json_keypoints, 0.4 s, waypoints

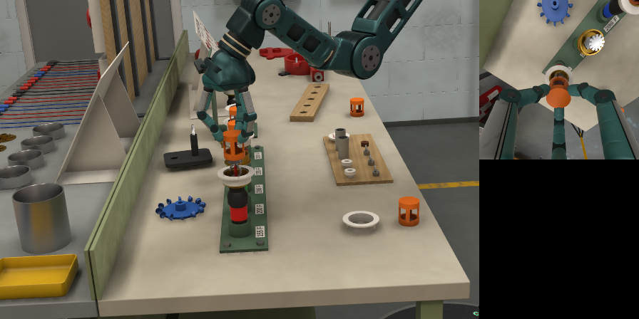R 515 342 221, 0 2 -100, -97 -25 0, 34, tips 0 -25 152, 21 12 151, -23 13 152. Base. Camera 346 1665 668, 11 -93 -35, -99 -9 -7
{"arm": {"points": [515.2, 339.4, 340.8, 540.8, 348.3, 220.9, 488.9, 334.8, 220.8], "thumb": [0.0, -25.4, 151.7], "index": [20.7, 11.9, 151.3], "middle": [-22.6, 13.0, 151.5]}, "base": [0.0, 0.0, 0.000]}

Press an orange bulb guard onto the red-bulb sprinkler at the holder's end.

{"arm": {"points": [515.3, 340.5, 309.3, 533.9, 345.7, 189.3, 496.5, 336.0, 189.3], "thumb": [0.0, 0.9, 138.1], "index": [-11.4, -6.1, 130.3], "middle": [10.9, -6.7, 129.1]}, "base": [-0.1, 0.0, 0.000]}
